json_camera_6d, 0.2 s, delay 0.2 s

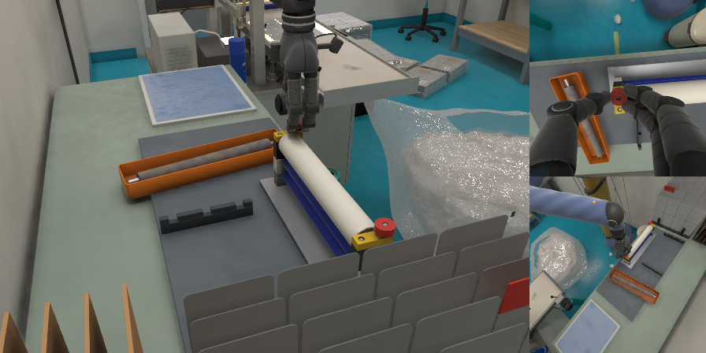R 63 -115 935, 2 84 54, 17 53 -83, 17, tips 0 -22 176, 15 18 177, -15 18 177. Base. Camera 1442, -2 -84 -54
{"arm": {"position": [0.063, -0.115, 0.935], "rotation": [0.985, -0.108, 0.137, 0.174, 0.526, -0.832], "gripper": 0.017, "thumb": [0.000, -0.022, 0.176], "index": [0.015, 0.018, 0.177], "middle": [-0.015, 0.018, 0.177]}, "base": [0.000, 0.000, 0.000]}

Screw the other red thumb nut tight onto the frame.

{"arm": {"position": [0.064, -0.115, 0.934], "rotation": [0.822, 0.297, -0.487, -0.570, 0.450, -0.688], "gripper": 0.002, "thumb": [0.000, -0.012, 0.172], "index": [0.015, 0.010, 0.175], "middle": [-0.015, 0.011, 0.175]}, "base": [0.000, 0.000, 0.000]}
